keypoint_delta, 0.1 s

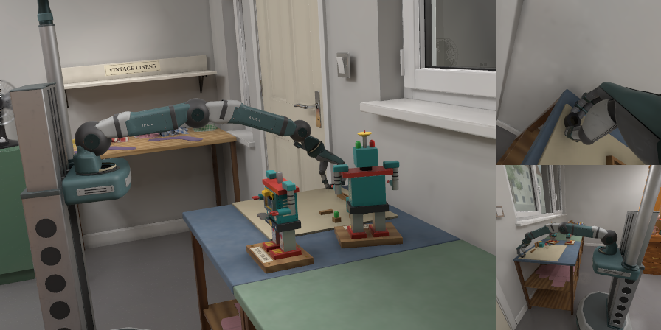R 261 534 1953, 0 100 0, 99 0 17, 24, tips 15 25 124, 24 65 125, 7 64 125. Base. Camera 557, -2 22 98, 100 8 0

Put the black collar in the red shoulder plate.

R500494498515500503484500498t502517495i499494498m499492497 B500500500
